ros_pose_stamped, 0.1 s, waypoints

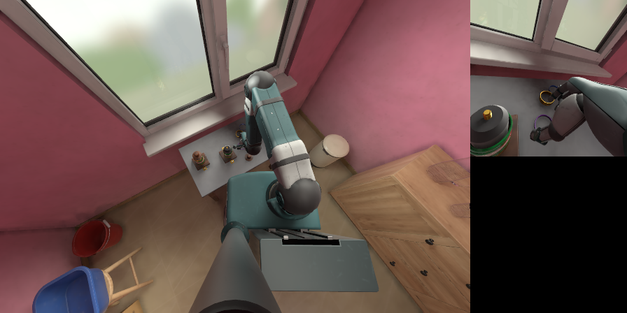R 456 150 94, 5 34 -94, 99 -14 1, 46, tips 15 5 124, 15 88 125, 6 44 74. Camera -4 173 1024, 36 0 -93, 1 -100 0
pose: {position: {x: 0.4563, y: 0.1498, z: 0.0944}, orientation: {x: -0.742, y: -0.647, z: -0.134, w: 0.113}}
gripper: {position: 0.0457}
thumb: {thumb_x: 0.0150, thumb_y: 0.0054, thumb_z: 0.1242}
index: {index_x: 0.0149, index_y: 0.0884, index_z: 0.1253}
middle: {middle_x: 0.0063, middle_y: 0.0438, middle_z: 0.0735}

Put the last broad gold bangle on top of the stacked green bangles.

pose: {position: {x: 0.5132, y: 0.1407, z: 0.0830}, orientation: {x: -0.697, y: -0.712, z: -0.061, w: 0.062}}
gripper: {position: 0.0459}
thumb: {thumb_x: 0.0149, thumb_y: 0.0055, thumb_z: 0.1243}
index: {index_x: 0.0149, index_y: 0.0886, index_z: 0.1253}
middle: {middle_x: 0.0063, middle_y: 0.0438, middle_z: 0.0737}
